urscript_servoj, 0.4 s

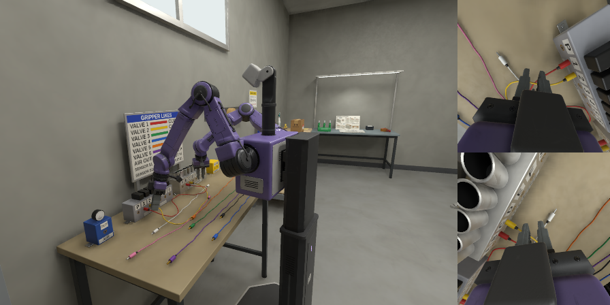R joints 129 2 44 95 -44 -66 122, 518 -37 78, 22 -15 -96, -57 -82 0, 18. L joints 158 -1 -17 129 -4 -22 58, 413 382 79, 14 23 -96, 85 -52 0, 19. Torso joints 727. Base. Camera -390 943 521, 56 -80 -22, -82 -57 -2
servoj([2.2525, 0.0420, 0.7633, 1.6495, -0.7742, -1.1483, 2.1360]) # right
rq_move(205) # right
servoj([2.7575, -0.0255, -0.2982, 2.2486, -0.0633, -0.3884, 1.0129]) # left
rq_move(203) # left
set_torso([0.727])
set_base([0.000, 0.000, 0.0000])

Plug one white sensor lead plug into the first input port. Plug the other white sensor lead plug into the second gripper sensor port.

servoj([2.2995, -0.0155, 0.6905, 1.6351, -0.6198, -1.1739, 2.3769]) # right
servoj([2.7340, -0.0910, -0.3717, 2.2637, 0.0887, -0.4534, 1.2053]) # left
set_base([0.000, 0.000, -0.0003])
